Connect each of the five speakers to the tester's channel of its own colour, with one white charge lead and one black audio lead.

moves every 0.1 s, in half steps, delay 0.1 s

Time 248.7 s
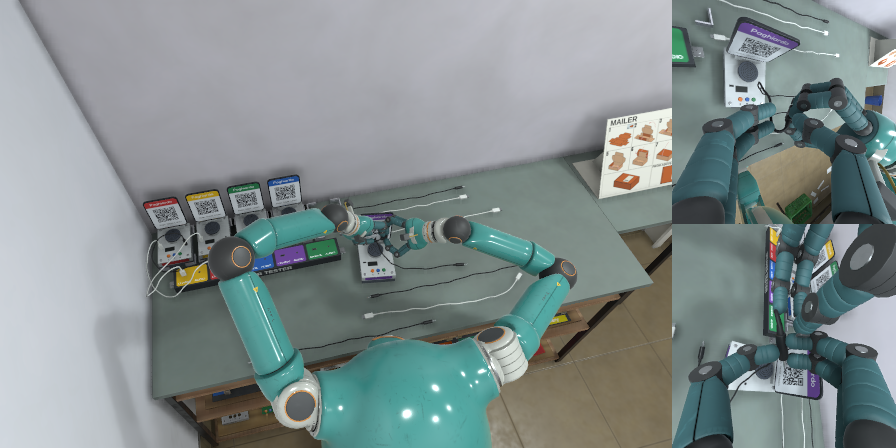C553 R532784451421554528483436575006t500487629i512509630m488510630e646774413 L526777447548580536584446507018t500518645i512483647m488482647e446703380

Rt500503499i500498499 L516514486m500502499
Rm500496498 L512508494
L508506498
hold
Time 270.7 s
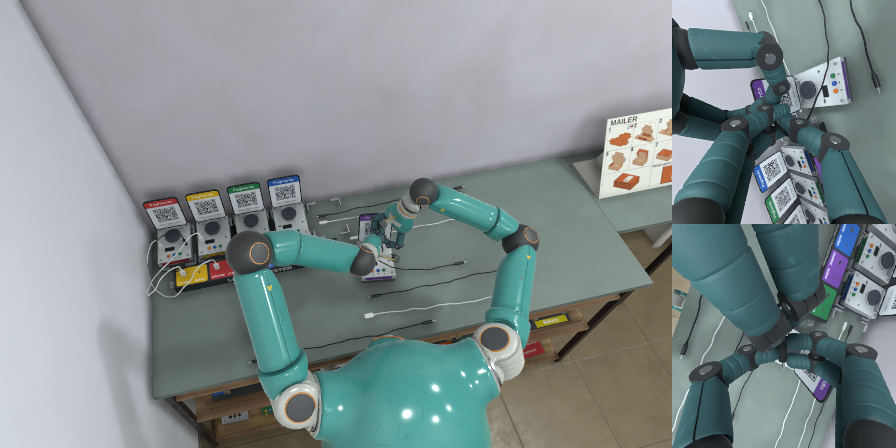C553 R530783450458591501443473577005t500487629i512510630m488509630e620760430 L526782442522569569477572434000t500502644i512499646m488502645e455700381

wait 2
Lt500495497i500505497m500503498
Lt500506500i500494500m500492501
Lt500522502i500478501m500481501
Lt500526502i500472501m500469502
Lt500526502i500473502m500470502
Lt500517500i500470502m500470500
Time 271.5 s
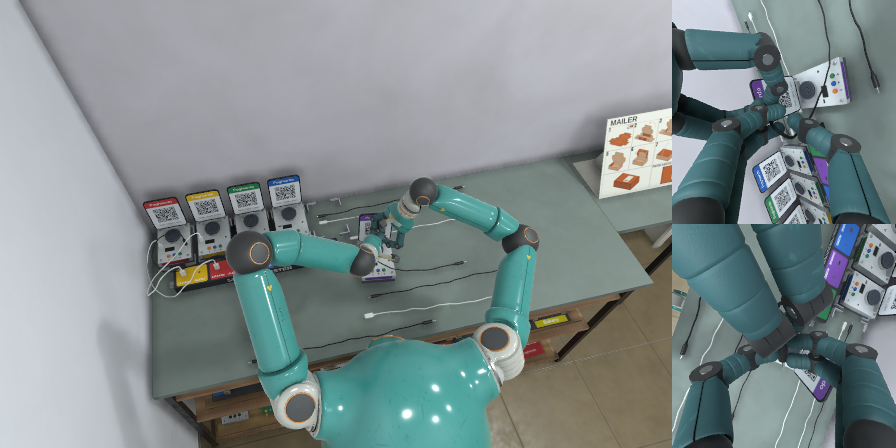C553 R530783450458591501443472578005t500488629i512510630m488509630e620759430 L526782442522570568477572434018t500522646i512488644m488485646e455700381

Lt500509500i500471502m500473499
Li500470501m500474499
Li500472501m500476500
Rt500505498i500491498m500491495 Li500474502m500479501
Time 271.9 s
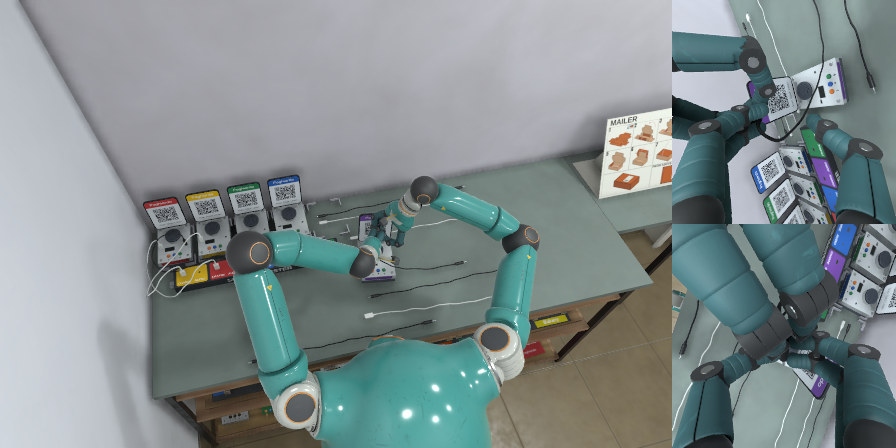C553 R530782451457590502444472578005t500489628i512511629m488510631e621759430 L526783441522570568476571434043t500534646i512475644m488471644e455700381

Li500475502m500480501
Li500475502m500481501
Rt500506496m500492496 L500488512i500475502m500481501
L494486506i500474503m500481502
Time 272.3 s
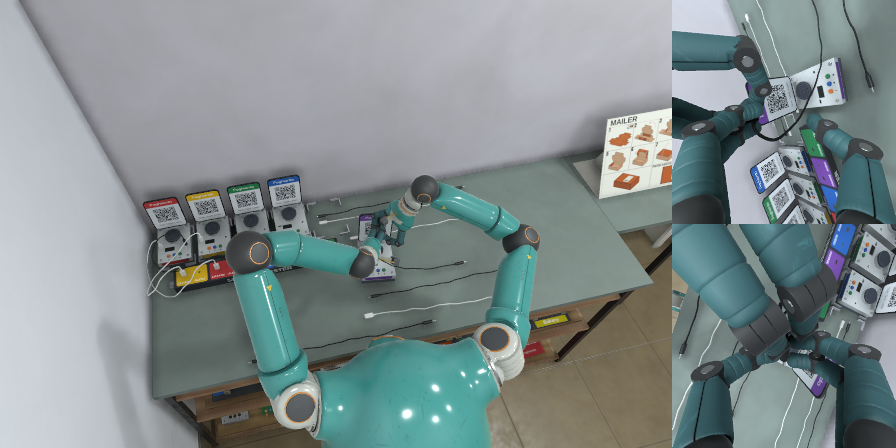C553 R531782451457590501444472578005t500489628i512512630m488510631e621759430 L526783441522571567476571434048t500534646i512470644m488467645e455700381

L486482500m500482502e476504494
L478480496e464508491
L476486480i500504500m500499501e466504485
L479478470i500517500m500510500e471492473
